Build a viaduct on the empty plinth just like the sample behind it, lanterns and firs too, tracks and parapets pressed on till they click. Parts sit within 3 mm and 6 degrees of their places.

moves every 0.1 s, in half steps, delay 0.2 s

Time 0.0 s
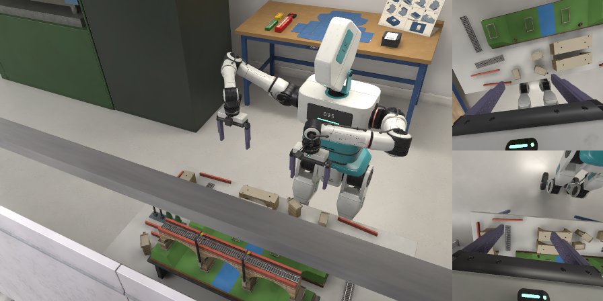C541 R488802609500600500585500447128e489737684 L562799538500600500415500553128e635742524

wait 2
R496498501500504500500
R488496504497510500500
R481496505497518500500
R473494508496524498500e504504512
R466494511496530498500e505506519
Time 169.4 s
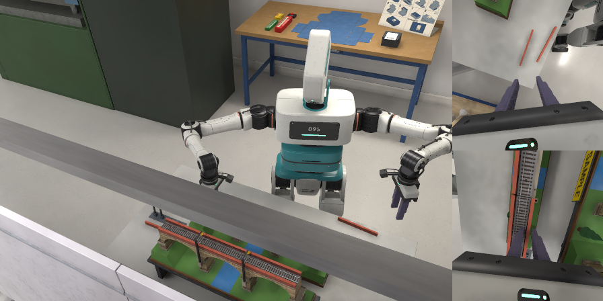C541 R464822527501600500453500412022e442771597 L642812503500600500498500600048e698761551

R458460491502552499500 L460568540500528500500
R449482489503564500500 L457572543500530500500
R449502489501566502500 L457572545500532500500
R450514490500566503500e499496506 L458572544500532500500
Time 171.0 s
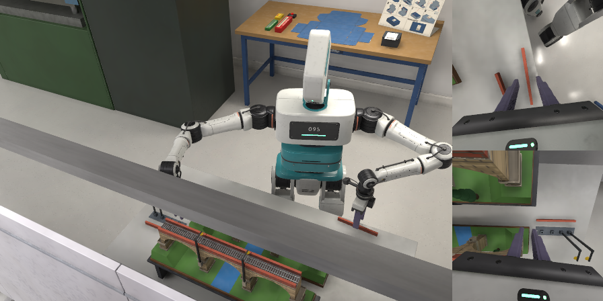C541 R426826524501600500422500563022e442772596 L617857529500600500557500582048e690776542

R454526522501566502500
R455528524501566502500
R457530525501564502500
R457532525498562501500
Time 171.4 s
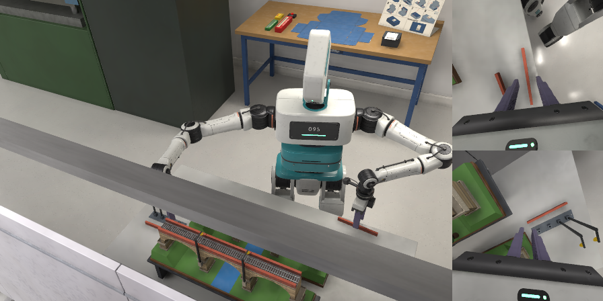C541 R415832528501600500462500593022e441773598 L617857529500600500556500583048e690776542

R458536524498560501500
R460542523501558502500e500502503
R463550521501554502500
R469556516498544501500
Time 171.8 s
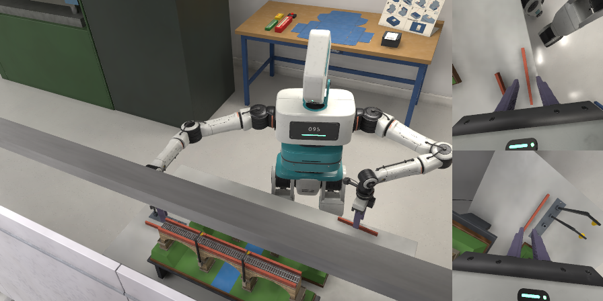C541 R406840534500600500510500600022e441774600 L617857529500600500556500583048e690776542

R477562513500534500500
R486552508500520500500
R495536504498508501500
R498516501
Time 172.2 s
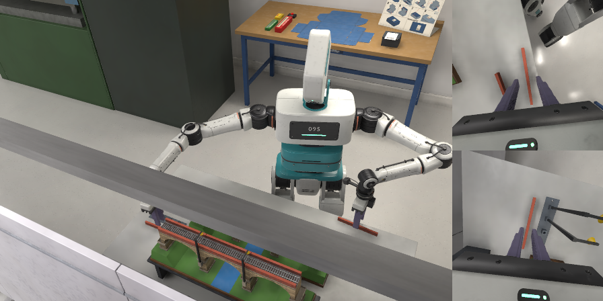C541 R399852538500600500543500590022e441777599 L617857529500600500556500583048e690776542

R500504500
hold
hold
R498514501 L500500500500500500473
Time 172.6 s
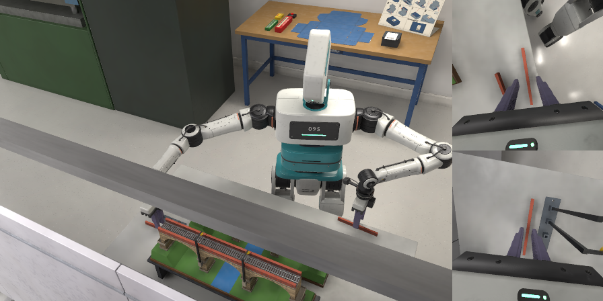C541 R398857538500600500547500589022e442778599 L617857529500600500556500583048e690776542

R500526503
R501526502502500499500
R500520500
hold
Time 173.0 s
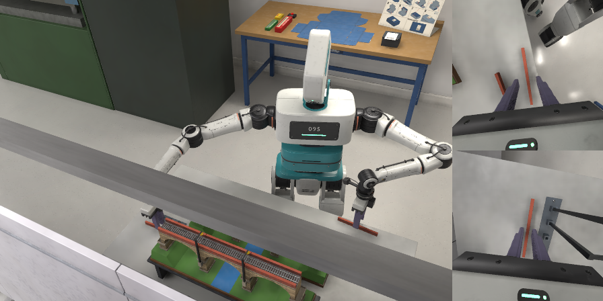C541 R398860538500600500546500589022e442779599 L617857529500600500556500583048e690776542

hold
R500500500
hold
hold
hold
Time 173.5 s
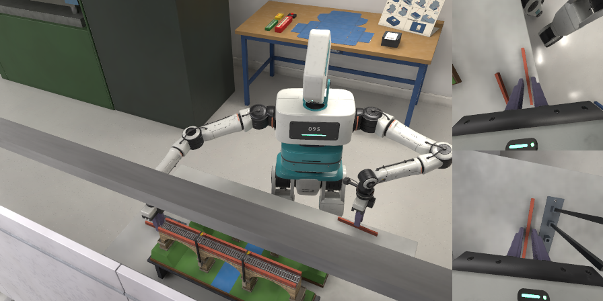C541 R398862538500600500546500589022e442780598 L617857529500600500556500583021e690776542

R500500500500500500479
hold
hold
hold
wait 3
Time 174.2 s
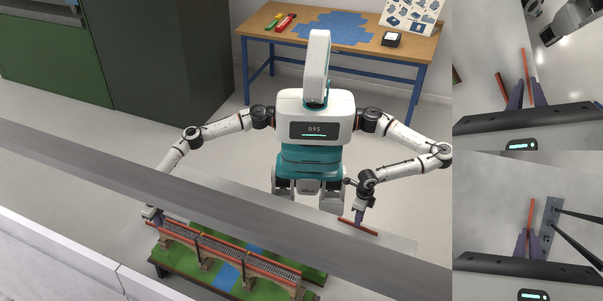C541 R398862539500600500546500589008e442780598 L617857529500600500556500583021e690776542

hold
R512472493
R526446485
R545436473
R564440462500500500500
R576448455
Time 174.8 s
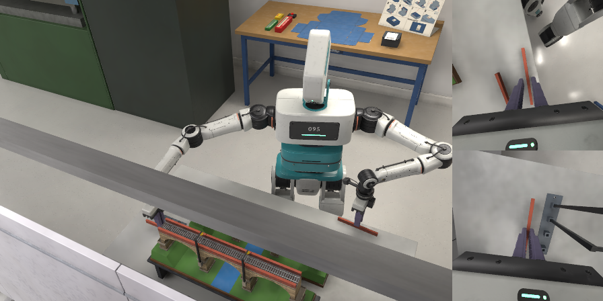C541 R400858537500600500546500589008e441778599 L617857529500600500556500583021e690776542

R581454454
R584458452
R584458452
R585460453
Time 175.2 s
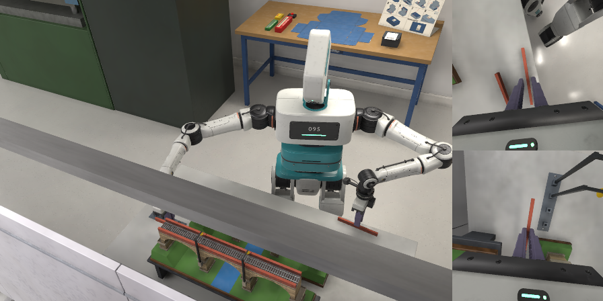C541 R417845528499600500546500589008e441776599 L617857529500600500556500583021e690776542

R586460455500500500500
R587458459e511484459
R588458463e513482460
R590458469e515492461
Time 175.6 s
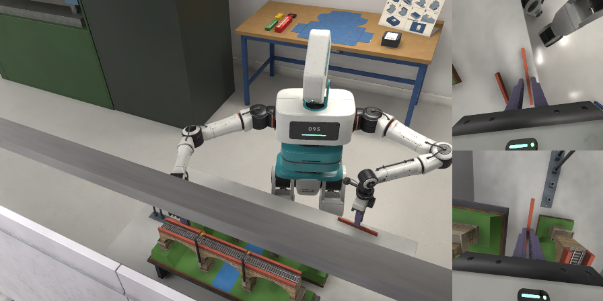C541 R436836517499600500546500589008e443775592 L617857529500600500556500583021e690776542

R593458474e517496459
R594460481e517488462
R595460486
R596458487500502500500
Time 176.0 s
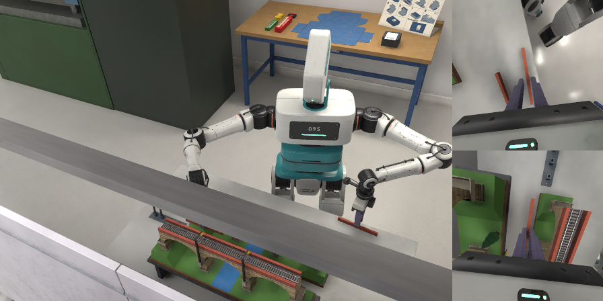C541 R455826510499600500547501589008e446772583 L617857528500600500556500583021e690776542

R596460490
R594460491e527470459
R595464493e528460461
R595472493e531464461
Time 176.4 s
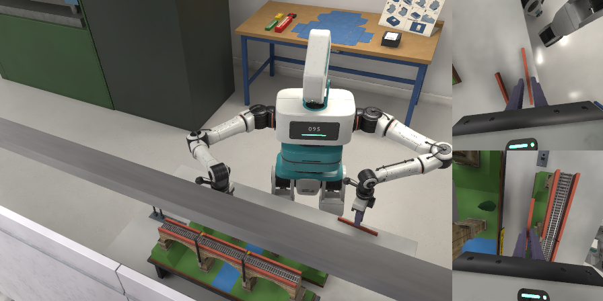C541 R477817507498600500547501588008e451769575 L617857529500600500556500583021e690776542

R590488492502500499500e534470462
R570514492e527478472
R549536495e515498484
R529538498
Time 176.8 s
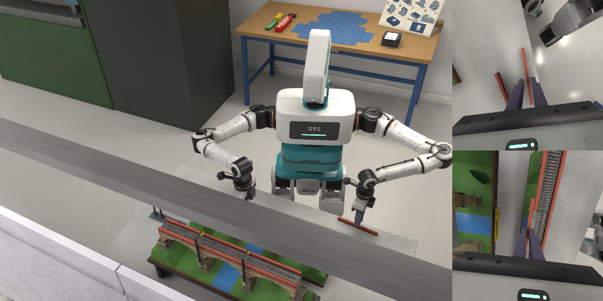C541 R497811505498600500547501588008e458761566 L617857529500600500556500583021e690776542

R510532500
R502518499
hold
hold
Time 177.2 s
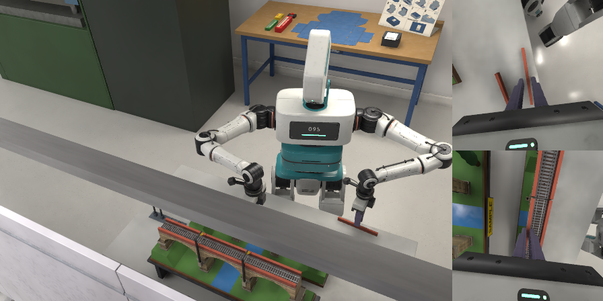C541 R504819504499600501547500588008e460762563 L617857529500600500556500583021e690776542

hold
R497502502
R494506505
R495508504499500498500
R498510501
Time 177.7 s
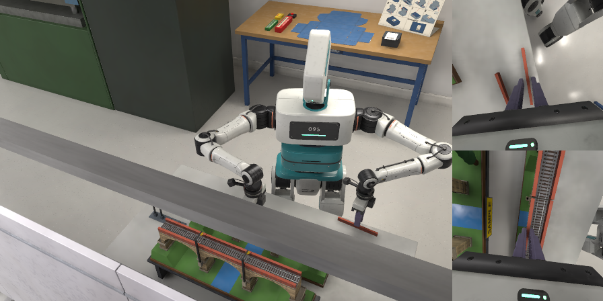C541 R504820505499600501547500588008e460763563 L617857529500600500556500583021e690776542

R499510498
R499510498
R500506500
hold
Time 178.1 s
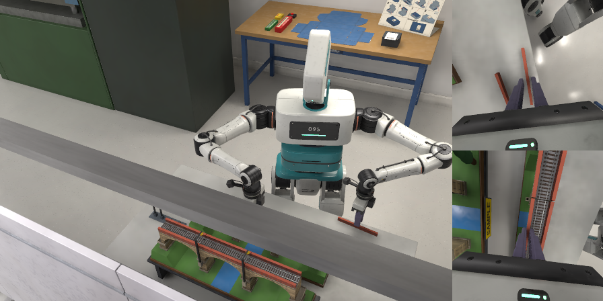C541 R503822505500600500547500588008e459764564 L617857529500600500556500583021e690776542

hold
R500510500
R500518500
hold
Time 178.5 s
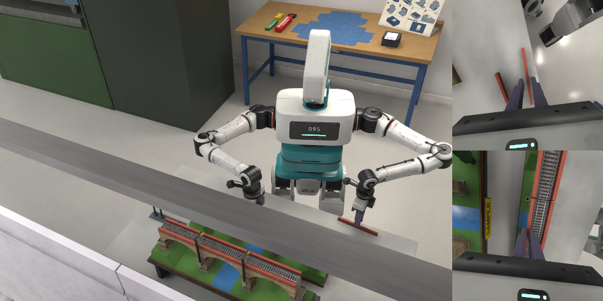C541 R504822505500600500547500588008e459764564 L617857529500600500556500583021e690776542

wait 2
R500508500
R500502500
R500498500
R500496500
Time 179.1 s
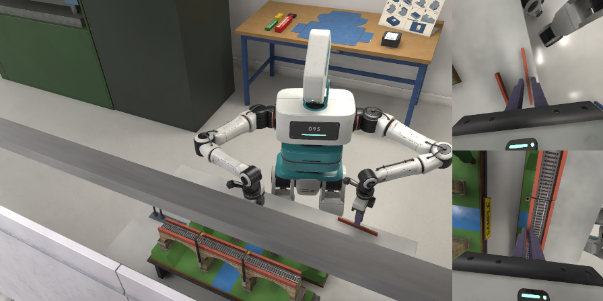C541 R504822505500600499547501588008e459764564 L617857529500600500556500583021e690776542

hold
R500496500
hold
hold
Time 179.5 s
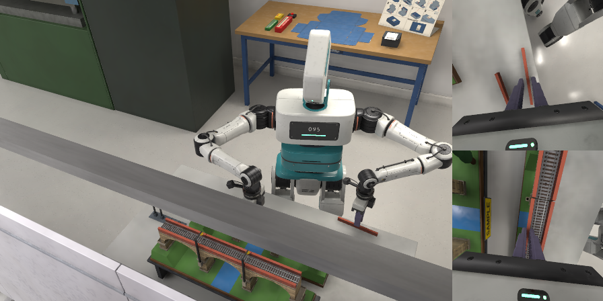C541 R503822505499600500547500588008e459764564 L617857529500600500556500583021e690776542

R500500500500500500514
R500502500
hold
hold
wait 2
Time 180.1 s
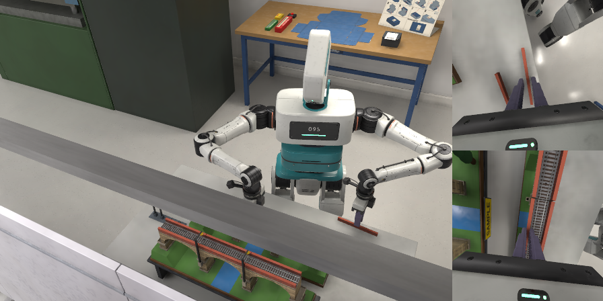C541 R503822505499600500547500588008e459764564 L617857529500600500556500583021e690776542

hold
hold
R501478502 L500512500
R501452504500498500500 L500524500
R499436518500494500500 L500524500
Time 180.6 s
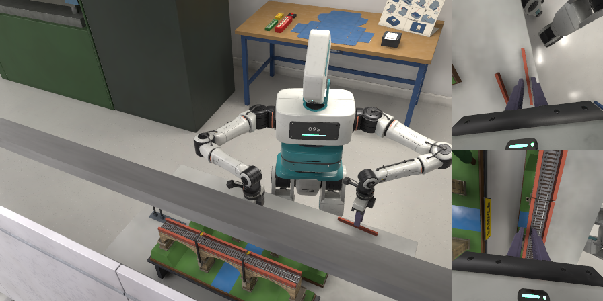C541 R503822505499600500547500588022e459764564 L617857528500600500556500583021e690776542

R497438535500488500500 L500518500
R496470548500484500500 L500510500
R497506552502484499500
R495518544502486499500
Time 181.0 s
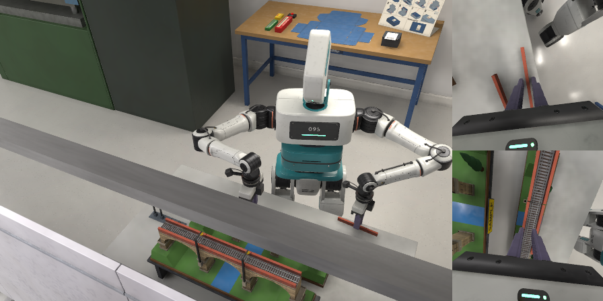C541 R503809510499600499542501591022e458759566 L617862529500600500556500583021e690778542

R499514531502490499500
R501508517
hold
hold
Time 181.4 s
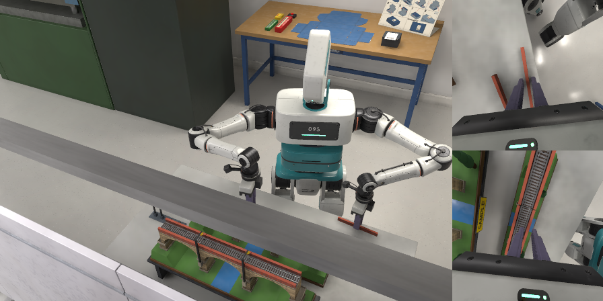C541 R503812519500600500533500594022e453761572 L617862529500600500556500583021e690779542

hold
L500500500500500500479
hold
hold
hold
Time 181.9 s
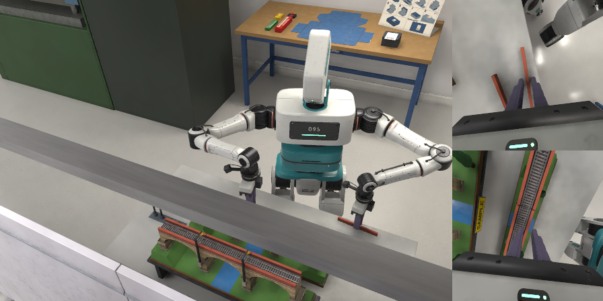C541 R503812519500600500533500594022e453761573 L617862529500600500556500583021e690779542

hold
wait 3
L492476493500496500500
L482454486500492500500
L464454469500482500500
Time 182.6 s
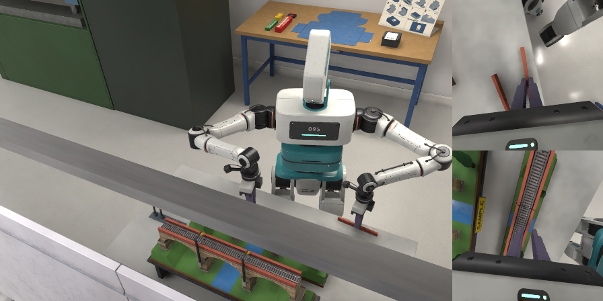C541 R503812519500600500533500594022e453761573 L617862528500600500556500583008e690779542

L448468454500474500500
L445482454500474500500
L453492461497478500500
L467496470497484500500
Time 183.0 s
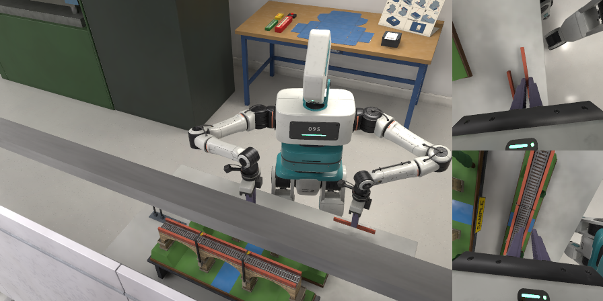C541 R503812519500600500533500594022e453761573 L610853522500600500545500589008e683776536

L477498480498488501500
L487500490
L496500498500498500500
hold
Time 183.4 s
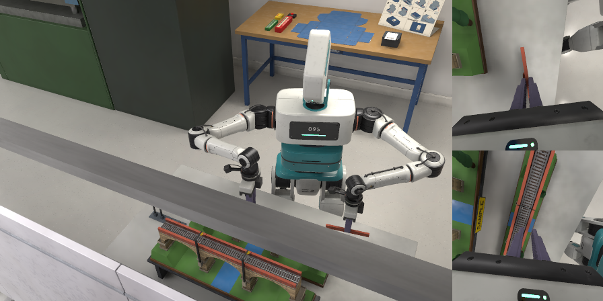C541 R503812519500600500533500594022e453761573 L602852515500600500533500594008e675776531

hold
B500500499
B500500489
B500500472
L497500500 B500500456
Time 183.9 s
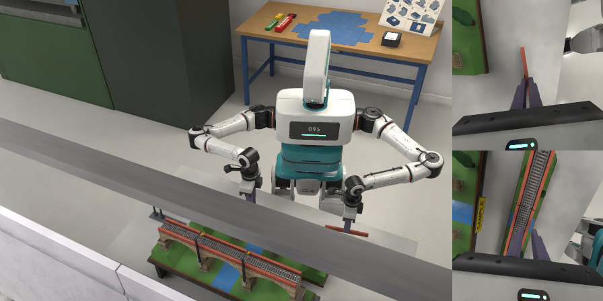C541 R503812519500600500533500594022e453761573 L601852515500600500532500595008e674777530

R496500501 B500500450
B500500454
B500500468
R503500500 B500500487
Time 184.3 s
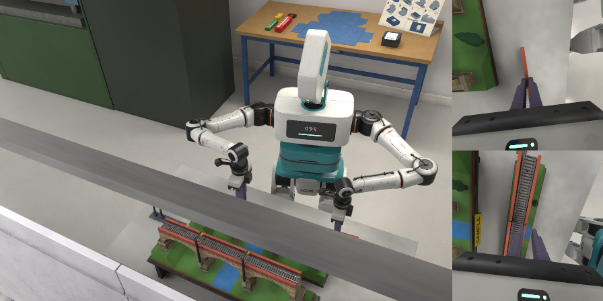C541 R493812527500600500542500591022e448761588 L591852513500600500541500591008e663777520

R503500498 L502500499
R503500498
hold
hold
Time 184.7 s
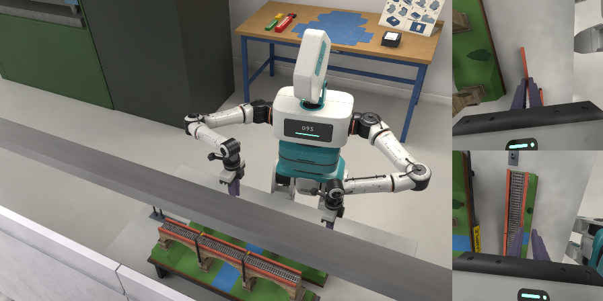C541 R486812534500600500549500587022e446761595 L583852513500600500548500588008e657777515

R469502509500486500500 L496474498
R435502517500470500500 L491446494
R411502525500460500500 L476426488
R401504528498452501500 L463420478
